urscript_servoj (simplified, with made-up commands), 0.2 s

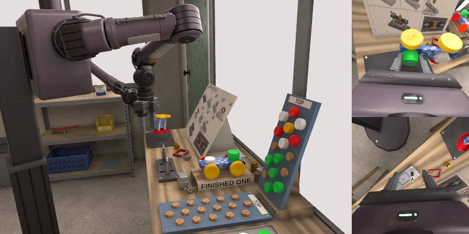R joints 98 34 -114 127 -71 -6 63, 330 -106 152, 0 0 -100, 88 47 0, 64. L joints 75 57 -119 99 -2 9 -97, 514 122 92, 38 -70 -61, -74 -62 25, 41. Torso joints 804. Base. Camera -162 -1026 474, 55 80 -26, 82 -58 -5
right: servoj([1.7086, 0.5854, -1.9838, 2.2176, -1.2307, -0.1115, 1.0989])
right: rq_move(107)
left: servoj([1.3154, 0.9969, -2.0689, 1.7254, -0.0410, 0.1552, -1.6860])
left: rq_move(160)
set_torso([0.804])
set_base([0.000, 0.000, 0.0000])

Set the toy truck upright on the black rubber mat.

right: servoj([1.7083, 0.5841, -1.9840, 2.2169, -1.2324, -0.1099, 1.1001])
left: servoj([1.2773, 1.0211, -1.9866, 1.7798, -0.1160, 0.0601, -1.3361])
left: rq_move(184)
set_base([0.000, 0.000, 0.0001])
